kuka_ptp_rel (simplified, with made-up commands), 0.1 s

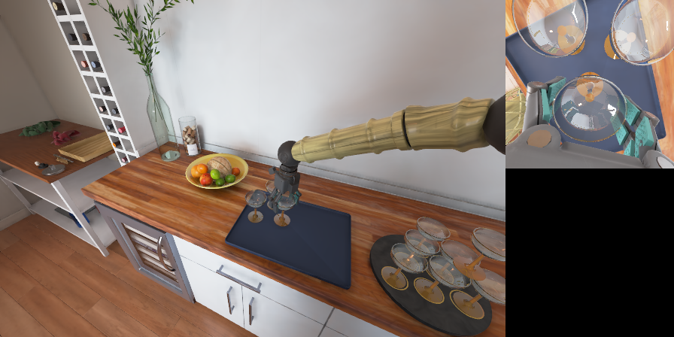R joints 118 4 54 92 -59 -58 18, 711 165 136, 0 1 -100, 80 -60 -1, 87. Torso joints 743. Base. Camera 131 38 696, 75 35 -56, 42 -91 0

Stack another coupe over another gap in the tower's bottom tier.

PTP_REL {A1 0.92, A2 2.01, A3 -0.17, A4 1.34, A5 -0.13, A6 -0.38, A7 -0.78}
GRIP(77.8)
